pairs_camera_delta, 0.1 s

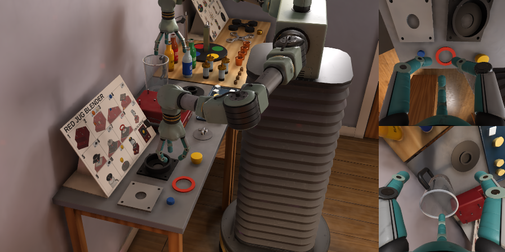R -97 -373 2080, 0 83 56, 20 55 -81, 138, tips 0 -77 147, 67 39 147, -67 39 147. L -61 101 1530, -2 82 57, -21 -56 80, 45, tips 0 31 146, 26 -16 146, -27 -15 146. Base. Camera 1084, 0 -83 -56

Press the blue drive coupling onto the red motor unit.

R: position x=+0 y=+0 z=+0 grip=+1 thumb thumb_x=+0 thumb_y=+0 thumb_z=+0 index index_x=+0 index_y=+0 index_z=+0 middle middle_x=+0 middle_y=+0 middle_z=+0 | L: position x=-4 y=+55 z=-37 rotation rx=-0.5 ry=+0.6 rz=-0.9 grip=-1 thumb thumb_x=+0 thumb_y=-1 thumb_z=+0 index index_x=-1 index_y=+0 index_z=+0 middle middle_x=+0 middle_y=+0 middle_z=+0 | base forward=+0 left=+0 turn_left=+0.0
